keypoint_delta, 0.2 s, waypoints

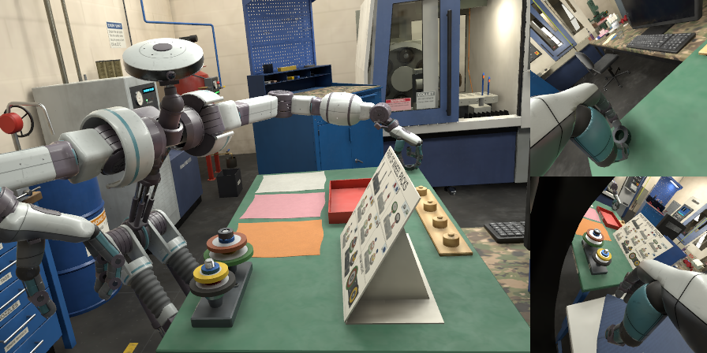R -328 320 581, 0 100 -1, 80 1 60, 58, tips 21 18 154, 30 97 155, 6 97 155. L 555 520 1752, 0 100 -1, -92 0 39, 19, tips 21 -29 153, 23 -82 154, 9 -55 79. Base. Camera 546, -3 28 96, 99 11 0

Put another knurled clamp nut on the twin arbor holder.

R500500500496500497503500503t500500500i500500500m500500500 L498489500514501495487501507t501490498i501510497m500499499 B500500500
